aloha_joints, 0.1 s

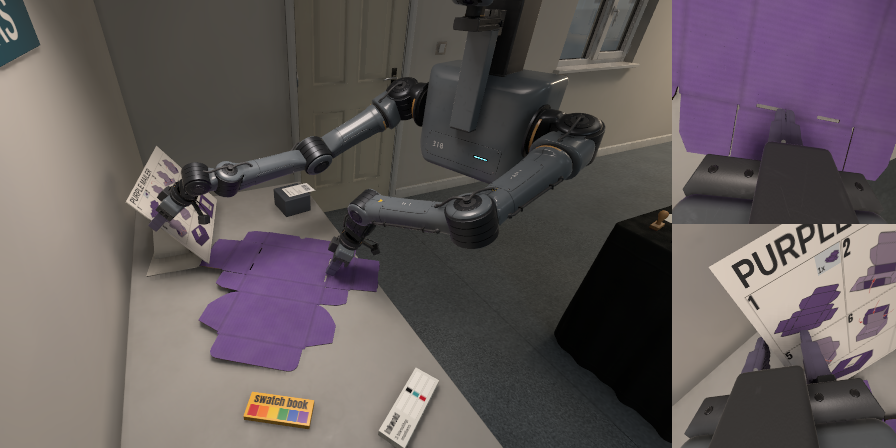R joints 57 21 -21 41 15 -67 40, 768 -529 188, 42 -56 -71, -80 -60 0, 42. L joints 72 -4 -104 83 -53 -30 118, 413 -179 19, 26 -32 -91, -77 -64 0, 0. Torso joints 409. Base. Camera 1001 453 760, -58 -60 -55, -73 68 2
[1.249, -0.076, -1.823, 1.448, -0.918, -0.517, 2.062, 0.00, 0.993, 0.374, -0.369, 0.724, 0.264, -1.170, 0.693, 0.45, 0.409, 0.000, 0.000, 0.000]

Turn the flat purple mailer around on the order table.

[1.237, -0.077, -1.837, 1.439, -0.914, -0.515, 2.056, 0.05, 0.992, 0.373, -0.357, 0.720, 0.254, -1.162, 0.691, 0.44, 0.408, 0.000, 0.000, 0.000]
